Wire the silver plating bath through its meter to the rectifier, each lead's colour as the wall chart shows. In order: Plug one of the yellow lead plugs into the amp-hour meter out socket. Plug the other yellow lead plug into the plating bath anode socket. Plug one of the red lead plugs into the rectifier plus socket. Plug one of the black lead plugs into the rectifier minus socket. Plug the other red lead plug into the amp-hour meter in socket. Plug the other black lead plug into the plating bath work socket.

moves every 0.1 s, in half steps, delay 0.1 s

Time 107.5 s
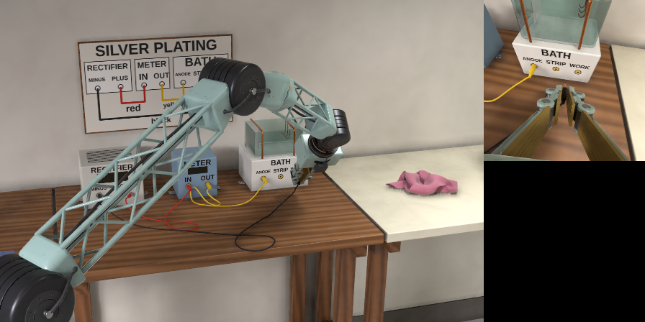C521 R548719788480570568596502527010e494612650

R506508537
R498504520
R499502508
hold
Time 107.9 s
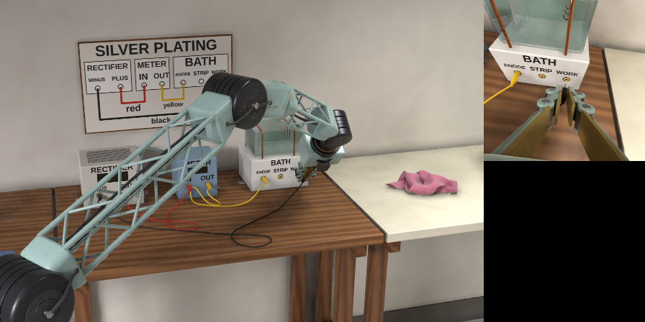C521 R550720794482570570597500525010e494616652

hold
R501500506
R499500510
R498502514
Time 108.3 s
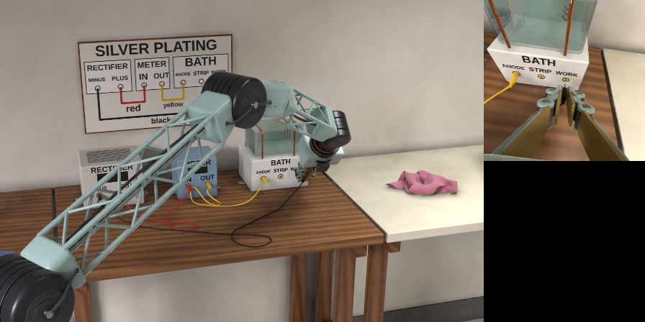C521 R550720795482569570597500525010e494617653

R496500515
R496500517502502500500
R496500517
R496500517
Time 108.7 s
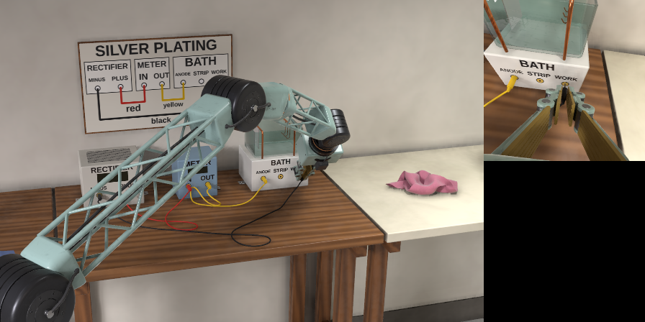C521 R549720798482569570597500524010e494619655

R496500519502500500500
R496500519
R496500521
R496500519
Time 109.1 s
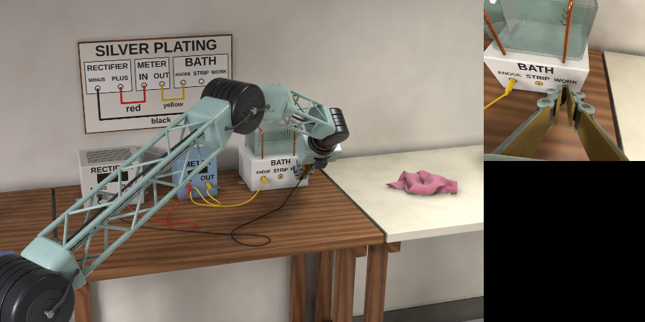C521 R549720799482570569597500525010e494621656

hold
hold
R498500504
R500500498
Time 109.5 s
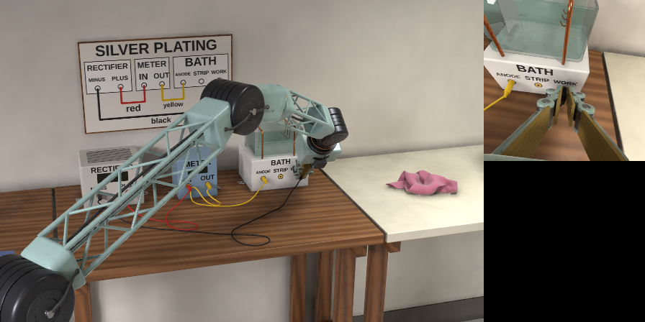C521 R549721800482570569597500524010e493621656

R500500496
R500498498
hold
hold
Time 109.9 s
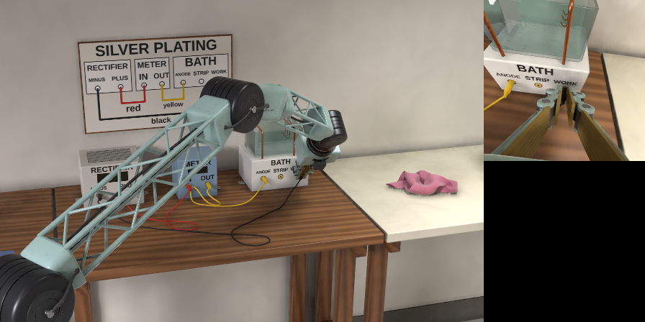C521 R549720800483569570597500524010e493620656

R500500498502498502516
hold
hold
hold
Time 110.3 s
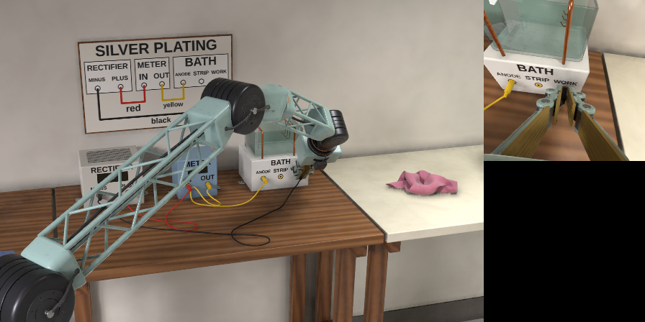C521 R549720800482569571597500525024e494621655

R500498498
R502486486
R507470471
R512446452
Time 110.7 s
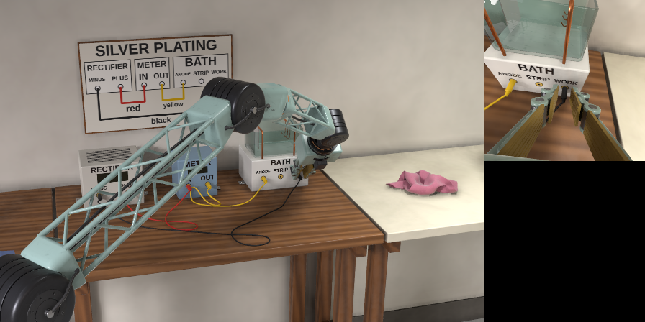C521 R549720799482569570597500525027e493619655

R515434440
R514422436
R513422440
R512428450
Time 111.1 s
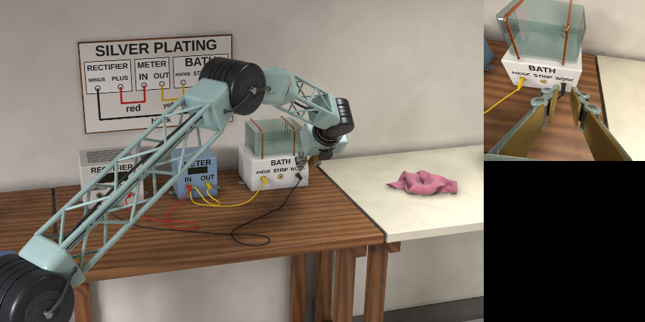C521 R552706788483568571597499524027e493604646

R511434458
R506452469
R504466479
R503484490
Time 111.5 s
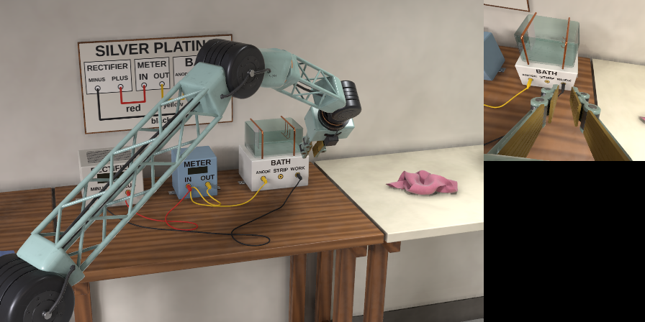C521 R554692778483569571597500524027e492593638

hold
R502500500
R500502502500500500500
R500500500
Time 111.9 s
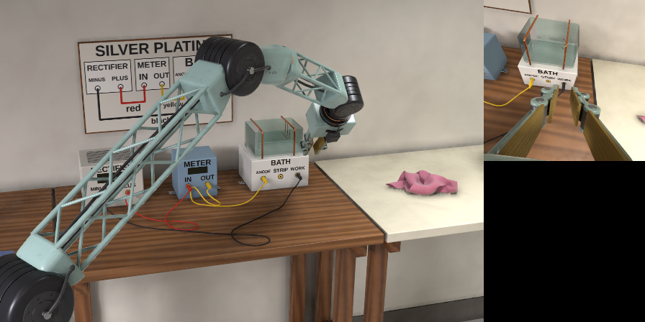C521 R554691777482569570597500524027e492593638

hold
hold
hold
hold
